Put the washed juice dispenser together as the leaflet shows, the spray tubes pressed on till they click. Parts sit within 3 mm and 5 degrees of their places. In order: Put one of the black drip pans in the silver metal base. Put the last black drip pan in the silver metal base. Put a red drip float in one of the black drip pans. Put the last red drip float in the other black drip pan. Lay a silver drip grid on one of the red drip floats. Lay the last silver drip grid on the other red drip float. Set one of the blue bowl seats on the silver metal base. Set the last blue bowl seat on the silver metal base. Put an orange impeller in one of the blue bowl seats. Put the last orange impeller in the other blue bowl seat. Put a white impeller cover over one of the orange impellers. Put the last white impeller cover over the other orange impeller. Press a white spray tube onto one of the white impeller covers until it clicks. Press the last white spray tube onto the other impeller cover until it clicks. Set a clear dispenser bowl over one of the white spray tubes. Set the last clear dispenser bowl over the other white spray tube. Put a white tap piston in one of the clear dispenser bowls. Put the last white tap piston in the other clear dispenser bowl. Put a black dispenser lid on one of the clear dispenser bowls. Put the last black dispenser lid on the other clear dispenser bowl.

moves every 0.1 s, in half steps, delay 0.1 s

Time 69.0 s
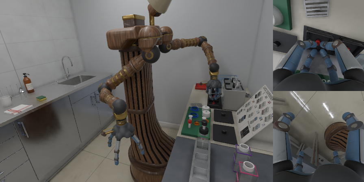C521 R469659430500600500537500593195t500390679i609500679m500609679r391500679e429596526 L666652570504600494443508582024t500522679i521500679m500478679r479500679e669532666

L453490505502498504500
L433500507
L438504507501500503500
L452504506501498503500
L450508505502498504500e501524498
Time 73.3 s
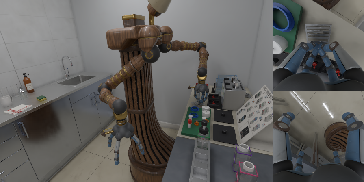C521 R469659430500600500537500593195t500390679i609500679m500609679r391500679e429595526 L640660573500600497425502566004t500512677i511501677m499488677r488499677e668547666

L528474503500466500500i476496483r524505483
L533480503500464500500e490502520
L535484504500464500500e489506522
L536486503498466499500m505524483r524506483e490506517
L533488503501468498500e494506515
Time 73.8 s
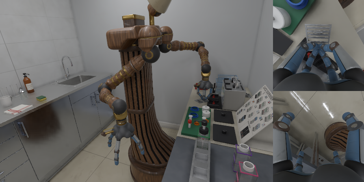C521 R469659430500600500537500593195t500390679i609500679m500609679r391500679e429596526 L648655574500600497408501540004t500512677i511501677m499488677r488499677e666547671

L527492502501474498500
L521494501500480500500
L522494502500478500500
L528494503498474499500t499483489i476495484m506524484r524507483
L533494503498470499500
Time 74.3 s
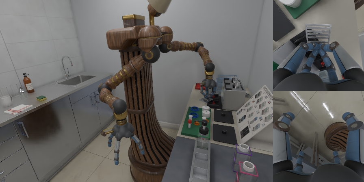C521 R469659430500600500537500593195t500390679i609500679m500609679r391500679e429596526 L657653574501600498401502513004t500512677i511501677m499489677r488499677e664549674

L536494503500466500500
L537496504501464498500
L537500504501466498500
L533504503498470499500
L524508503498474499500e492522505
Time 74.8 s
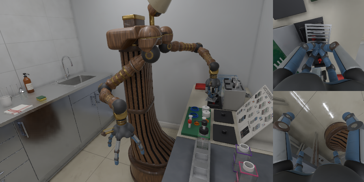C521 R469659430500600500537500593195t500390679i609500679m500609679r391500679e429596526 L668652575502600499402502480004t500512677i511501677m499489677r488499677e663551675

L512510503500480500500t499483489i476494484m507524484r524508483
L503510502501488498500
L500508500
L498506499498498499500
hold
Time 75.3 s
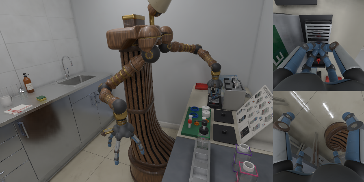C521 R469659430500600500537500593195t500390679i609500679m500609679r391500679e429596526 L671655575503600499406502467004t500512677i511501677m499489677r488499677e662554675

L497500501500500500500t499483489r524509483
hold
hold
hold
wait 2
L499504502497498501500t499482488i476493483m508523484r524510483
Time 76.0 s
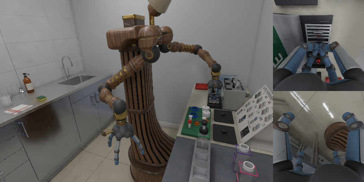C521 R469659430500600500537500593195t500390679i609500679m500609679r391500679e429596526 L670656575503600499406502467004t500512677i511501677m499489677r488499677e662555675

L499512502495498501500
L499514502489498498500
L499510502487500495500
L496508502490500497500
L497506501t499482488i476492483m509523484r524511482
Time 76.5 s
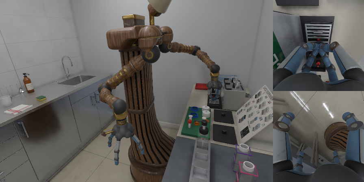C521 R469659430500600500537500593195t500390679i609500679m500609679r391500679e429596526 L671659575504600491406501466004t500512677i511501677m499488677r488499677e658559681

L498504503t499482488
L497502505t499482488r524511483
L497500505t499482488
L498498503503500502500t499482488r524512483
L500500500508500502500t499482488
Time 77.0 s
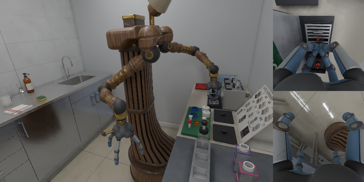C521 R469659430500600500537500593195t500390679i609500679m500609679r391500679e429596526 L670660576504599491406500465004t500512677i511501677m499488677r488500677e658559681

L500504496510500503500t499482488
L499506495507500504500t499482488
L499506497t499482488m510523485
L498504499t499482488
Lt499482488i476491483
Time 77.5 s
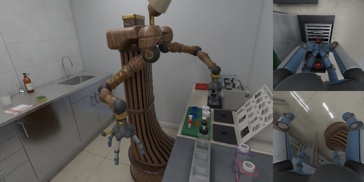C521 R469659430500600500537500593195t500390679i609500679m500609679r391500679e429596526 L671661575501600496406500465004t500512677i511501677m499489677r488500677e661559676

Lt499482488r524513483
Lt498482488
L500498500t498482488
Lt498482488
Lt498482488
Lt498482488
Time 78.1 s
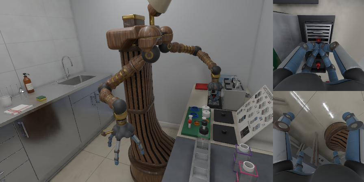C521 R469659430500600500537500593195t500390679i609500679m500609679r391500679e429596526 L671661575501600496406500466004t500512677i511501677m499489677r488500677e661558676

L497500501t499484490i479493486m508520487r521511486
Lt499493496i491496495m504508495r509504495
Lt500501500i501500500m500499500r499500500
Lt500501500i501500500
Lt500502500i502500500m500499500r498501500
Lt500502500i502500500m501498500r498501500
hold
Lt500502500
Lt500502500m501498500r498501500
L497490501
L497478501t500502500i501500500m501498500r497502500
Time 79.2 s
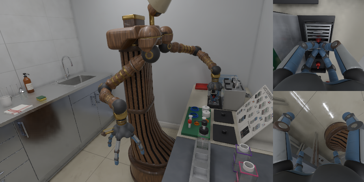C521 R469659430500600500537500593195t500390679i609500679m500609679r391500679e429596526 L671661575501600496406500465012t500516677i515502678m499484677r484499677e661558676

L497464501i502500500m501498500r498501500
L499454502t500502501i504499501m500497501r498500501
L502434504501500498500t500502501i505499501m500497501r498499501
L506410506t500503501m500497501r498500501e503448511
L512398512t500502501r498500501e497444521
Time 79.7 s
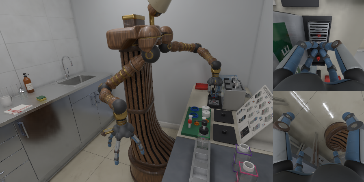C521 R469659430500600500537500593195t500390679i609500679m500609679r391500679e429596526 L671647575502600496406501465018t500519678i519501679m500481678r481500678e662551677

L518398520500500500500
L529404529i501499500
L539414537501500498500
L539434540
L535456535500498500500
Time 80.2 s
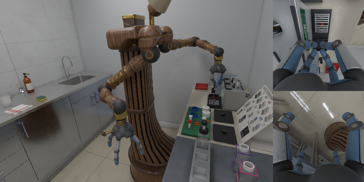C521 R469659430500600500537500593195t500390679i609500679m500609679r391500679e429596526 L680620584504600496406502466021t500520679i521500679m500480679r480500679e658532687

L537470531
L540474531
L556470535501500498500
L575464538499500497500
L589464534
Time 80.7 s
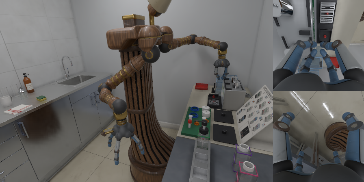C521 R469659430500600500537500593195t500390679i609500679m500609679r391500679e429596526 L693612592504600496406503465021t500520679i521500679m500480679r480500679e655528691

L595466528
L598468519e513492482
L598470514500498496500e518496474
L590472509e520494470
L580474506e521494468
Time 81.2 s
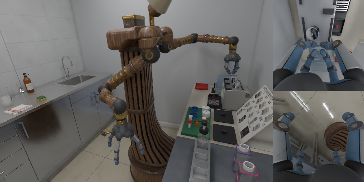C521 R469659430500600500537500593195t500390679i609500679m500609679r391500679e429596526 L720604598505600495407503464021t500520679i521500679m500480679r480500679e657525687

L562482502e520498470
L544490501
L556492500500500496500
L578492502
L591504500
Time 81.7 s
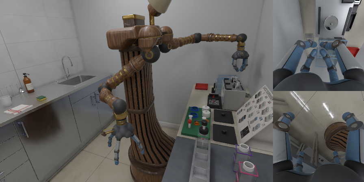C521 R469659430500600500537500593195t500390679i609500679m500609679r391500679e429596526 L741600599506600495407504464021t500520679i521500679m500480679r480500679e664525676

L595522501500498496500
L586548500
L569570501
L548586501501500494500
L530598501
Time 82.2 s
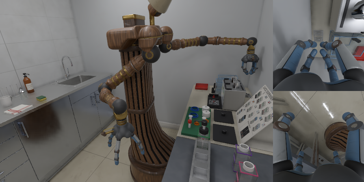C521 R469659430500600500537500593195t500390679i609500679m500609679r391500679e429596526 L762612599506600495407504463021t500520679i521500679m500480679r480500679e671532662

L513604501
L504606500500498496500
L500606500500498496500
L497606501
L496598500500500496500
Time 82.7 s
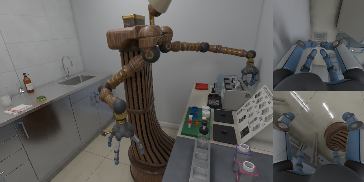C521 R469659430500600500537500593195t500390679i609500679m500609679r391500679e429595526 L766641600508600496407506463021t500520679i521500679m500480679r480500679e672548655

L497586498
L496566500
L496546500
L498524499
L498512499
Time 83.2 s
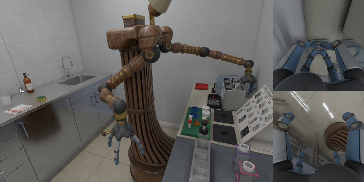C521 R469659430500600500537500593195t500390679i609500679m500609679r391500679e429596526 L765661600510599496407507463021t500520679i521500679m500480679r480500679e671560650

hold
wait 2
L497498501
hold
L496498502
hold
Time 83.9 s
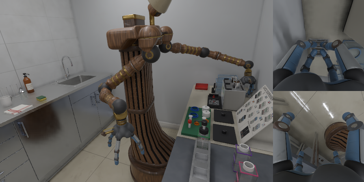C521 R469659430500600500537500593195t500390679i609500679m500609679r391500679e429596526 L765662600510599496407508463021t500520679i521500679m500480679r480500679e671560651

hold
hold
L498512499
L497526501
L497528501
L499518502
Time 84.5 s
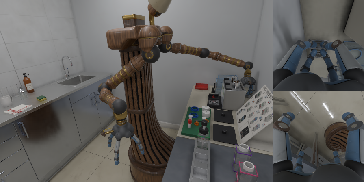C521 R469659430500600500537500593195t500390679i609500679m500609679r391500679e429596526 L765666600510599496407508463021t500520679i521500679m500480679r480500679e671563649

L497508501
hold
Lt500496500i495500500m500504500r504500500
hold
Lt500496500i495500500m500505500r504500500
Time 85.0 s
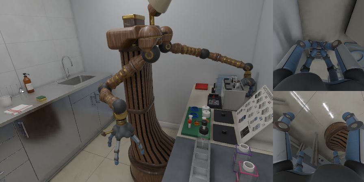C521 R469659430500600500537500593195t500390679i609500679m500609679r391500679e429596526 L765667600510599496407508463019t500519678i520500679m500480679r480500679e671563648

Lt500496501i495500500m500505500r504500500
Lt500502501i495500500m500505500r504500500
Li494500500m501501500r499500500
Lt500497498i495500497m501505497r505500497
Lt500488494i485499490m501515490r515500491
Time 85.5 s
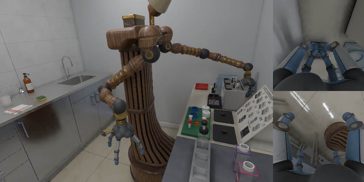C521 R469659430500600500537500593195t500390679i609500679m500609679r391500679e429596526 L765667600510599496407508463010t500515679i514500680m499486680r485500679e671563648

Lt500481490i476499483m501525484r525501485
Lt500481488i473499481m501528481r526502482
Lt500483489r525503483
Li475499482
Li475498482m502526482
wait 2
L498482499
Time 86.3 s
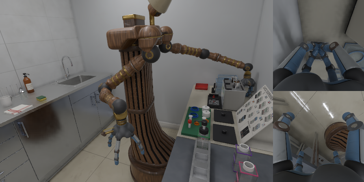C521 R469659430500600500537500593195t500390679i609500679m500609679r391500679e429596526 L765668600510599496407508463004t500511677i511501677m499488678r488498677e671564648

L498462499
L499434502r525504483
L499410502
L496398500
L493396500
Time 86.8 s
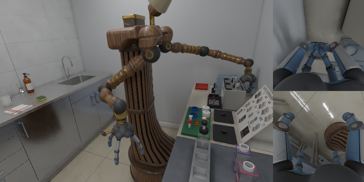C521 R469659430500600500537500593195t500390679i609500679m500609679r391500679e429595526 L765655600510599496408508463004t500511677i511501677m499488677r488498677e671556654

L486396501i475497482r525505483e495452532
L476398505499502502500
L461404507
L445410507
L429424509
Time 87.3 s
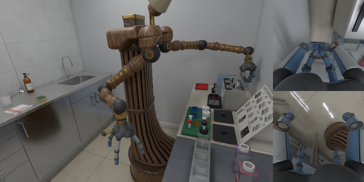C521 R469659430500600500537500593195t500390679i609500679m500609679r391500679e429595526 L760627601511599495407508464004t500511677i511501677m498488677r488499677e669541665

L417442511m503526482r525506483
L409462511
L411476512501502503500i475496483
L431488510
L449496507
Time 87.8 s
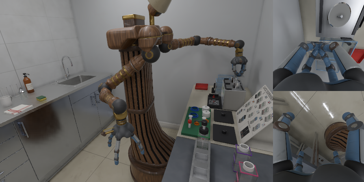C521 R469659430500600500537500593195t500390679i609500679m500609679r391500679e429595526 L737613604511599496407509464004t500511677i511501677m498488677r488499677e660531683

L443500506
L429498506t499483489r525507483
L412496508
L398496507499502502500
L394498502
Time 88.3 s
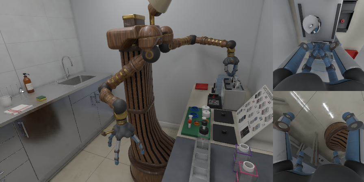C521 R469659430500600500537500593195t500390679i609500679m500609679r391500679e429595526 L719612606511599496407509464004t500511677i511501677m498488677r488499677e653528693

L396498494e472498532
Re499502497 L407498484e482502519
L421500481i475495483m504526483r525508483
L441502479
L459504478
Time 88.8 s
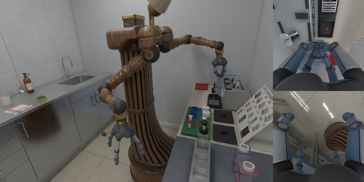C521 R469659430500600500537500593195t500390679i609500679m500609679r391500679e429596526 L693612603511599495407508465004t500511677i511501677m498488677r488499677e645527701

L462532477
L460558474501502503500
L465580477
L476594486
L486598492t499483489i475494482m504526482r525509482e504566493
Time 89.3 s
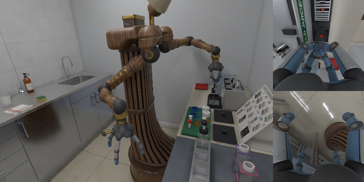C521 R469659430500600500537500593195t500390679i609500679m500609679r391500679e429596526 L682625597509599496406507466003t500511677i511501678m498488678r488499677e649534698

L491596495498502499500e500568493
L494586499e498558492
L496570500
L497550501
L497532501
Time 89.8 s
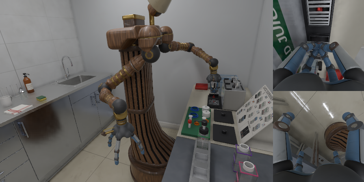C521 R469659430500600500537500593195t500390679i609500679m500609679r391500679e429595526 L680650596509599495406507467003t500511677i511501678m498488678r488499677e649550696

L497516501
L498506499t499483489m505526482r525510482
hold
hold
hold
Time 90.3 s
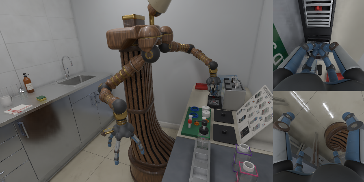C521 R469659430500600500537500593195t500390679i609500679m500609679r391500679e429595526 L680655596509599495406507467003t500511677i511501678m499488678r488499677e649553695

hold
Lt499483489i475493482
Lt499483489
Lt499483489r525511482
Lt499483489
Lt499483489
L497500501501500498500t499483489
L498506499503500499500t499483489m506526482
L497510498t499483489r525511483
L497510498495500497500t499483489
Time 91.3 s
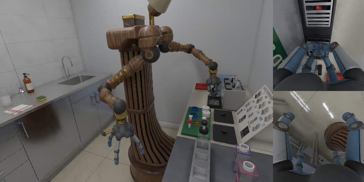C521 R469659430500600500537500593195t500390679i609500679m500609679r391500679e429595526 L680656596510599496406508467003t500511677i511501678m499488678r488499677e650553694

L497506501490500494500t498483489
L496506502491500495500t498483489i476492482r525512482
L497506501t498483489
L498504503t498483489
L497500505t498483489i476492483
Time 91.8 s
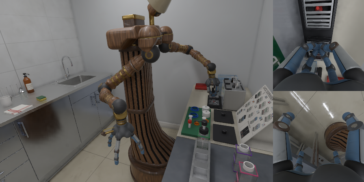C521 R469659430500600500537500593195t500390679i609500679m500609679r391500679e429595526 L680659595513599491406509466003t500511677i511500677m498488678r488499677e646556697

L498500503502500501500t498483489
L499500502503500502500t498483489
L498504499508500502500t498483489
L500506496510500503500t498483489
L500508496507500504500t498483489
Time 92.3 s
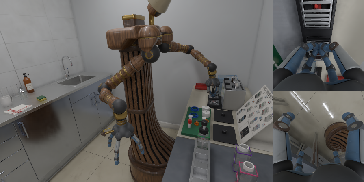C521 R469659430500600500537500593195t500390679i609500679m500609679r391500679e429595526 L679660596511599495406508467003t500511677i511500677m498488678r488499677e648556696

L502508497t498483489
Lt498483489r525513482
Lt498483489m507526482
L497500501t498483489
Lt498483489
Lt499487492i481496488m504520487r520505487
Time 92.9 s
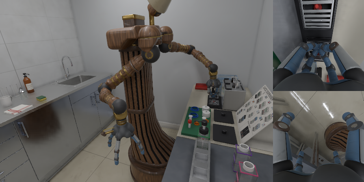C521 R469659430500600500537500593195t500390679i609500679m500609679r391500679e429595526 L680661595509600497406508467003t500511677i511500677m499488678r488499677e650556693

Lt500495497i493498496m502507496r507504496
Lt500501500i501500500m500499500r499500500
Lt500501500i501500500m500499500
Lt500502500i502500500m500499500r498501500
Lt500502499i502500499m501498499r498501499
Lt500503500
hold
Lt500503501i502500500m501498500r498501500
L499486502t500503501m500499500
L498474499t500506502i505500501m500496501r497501501e500490504
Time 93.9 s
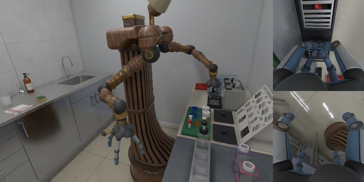C521 R469659430500600500537500593195t500390679i609500679m500609679r391500679e429595526 L680660596509600497406508467013t500516677i515501677m499483678r483500677e650555693

L495470497500506500500t500510501i511499501m501490501r490500501e502486501
L488472493502514501500t500515501i516499501m501485501r485500501e507482497
L473474479502522501500t500518501i519499501m501482501r481500501
L457478467503530499500t500518501i520500501m501480501r480500501
L448486462503534499500t500514500i516500501m500484500r485500501
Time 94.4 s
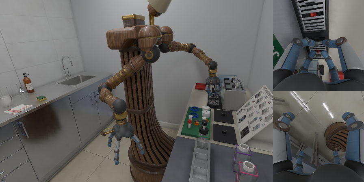C521 R469659430500600500537500593195t500390679i609500679m500609679r391500679e429596526 L674653591509600497402508483053t500537679i536500678m500464679r464500678e653550691

L447492459502536501500m500490500
L447494459502536504500r496500500
L445496460503534502500
L445496460502534501500e526502457
L446496458501536503500e525502459
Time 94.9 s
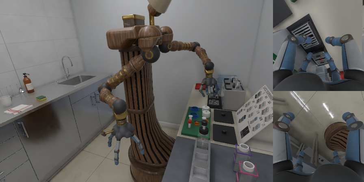C521 R469659430500600500537500593195t500390679i609500679m500609679r391500679e429596526 L661652581507600497401507514071t500545679i546500679m500455679r455500679e659548683

L445496460501536503500e526500453
L445496460502534501500e528498449
L445496460503534502500e529498443
L447498459503536502500e527504439
L447498459502536501500e525502438
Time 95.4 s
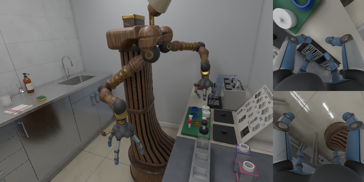C521 R469659430500600500537500593195t500390679i609500679m500609679r391500679e429596526 L644651568504600497414505551071t500545679i546500679m500455679r455500679e668548665

L445496460502534501500e524500435
L445496460502534501500e522502432
L445496460501536503500
L445496460502536504500
L446496461503534502500
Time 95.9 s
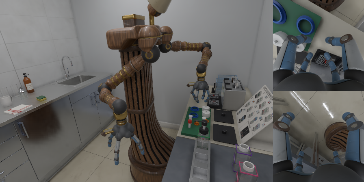C521 R469659430500600500537500593195t500390679i609500679m500609679r391500679e429595526 L629650557502600498436502577071t500545679i546500679m500455679r455500679e675548645

L446500461502534501500
L446504461502534501500e509512426
L454512468501532503500
L463520476501528503500
L480526486500518500500
